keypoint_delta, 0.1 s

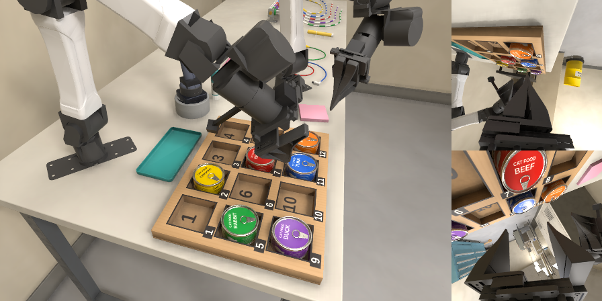R 112 343 431, 75 66 11, 10 -28 95, 75. L 247 342 567, -52 62 -59, 77 4 -64, 0. Camera 447, 0 64 76, 100 1 0

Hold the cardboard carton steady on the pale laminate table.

R524509502515488503481517510 L503501494491504510493503512
